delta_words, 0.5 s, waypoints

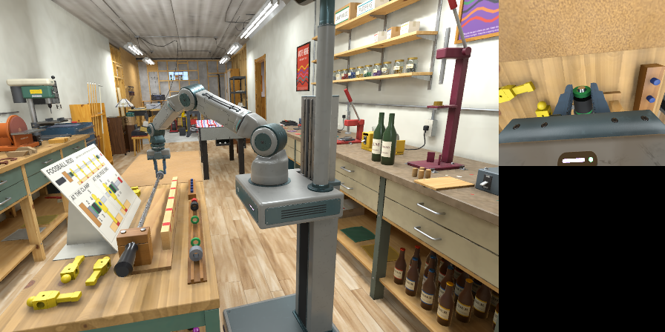R -474 385 1415, 0 100 -1, 98 0 19, 29. Base. Camera 457, -1 25 97, 100 3 0

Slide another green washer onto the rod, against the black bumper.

R right 2 near 9 ccw 1 close 29
